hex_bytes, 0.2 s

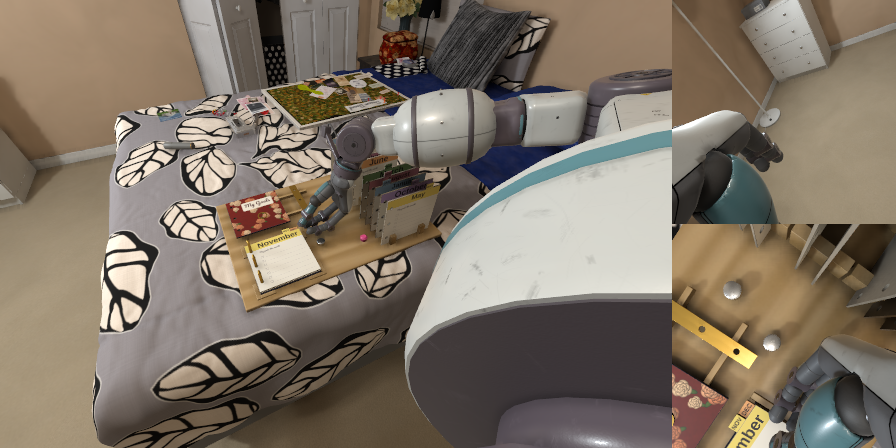R -72 542 545, -75 55 -36, 49 84 24, 8, tips 21 44 153, 33 73 154, 9 72 154. L -712 224 -62, 0 100 0, 87 0 -50, 119, tips 22 14 152, 30 -130 154, 6 -130 154. Base. Head -60 45. Camera 1298, 0 71 71, 100 0 0

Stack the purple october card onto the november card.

80769C68182B86B706EC58007F280080080080080081280D800800800800800800000800800800800800800800800800800800800800800
